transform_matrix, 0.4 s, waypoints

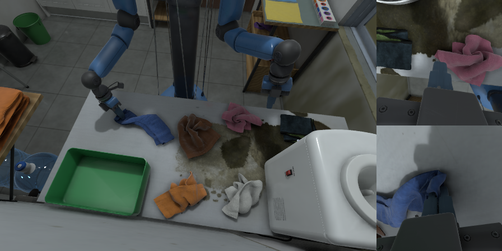R 422 -244 767, 15 30 -94, -44 -83 -34, 6. L 375 431 953, 18 18 -97, -15 -97 -20, 0. Base. Camera 823 145 1540, -45 -5 -89, -14 99 2
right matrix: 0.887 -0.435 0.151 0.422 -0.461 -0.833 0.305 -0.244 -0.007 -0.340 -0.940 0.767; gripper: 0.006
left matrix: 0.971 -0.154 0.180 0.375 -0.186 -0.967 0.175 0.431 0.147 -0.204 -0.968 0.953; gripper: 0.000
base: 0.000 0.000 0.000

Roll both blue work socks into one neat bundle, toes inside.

right matrix: 0.891 -0.428 0.148 0.423 -0.453 -0.837 0.306 -0.243 -0.007 -0.340 -0.940 0.770; gripper: 0.000
left matrix: 0.972 -0.154 0.180 0.375 -0.186 -0.967 0.175 0.432 0.147 -0.203 -0.968 0.953
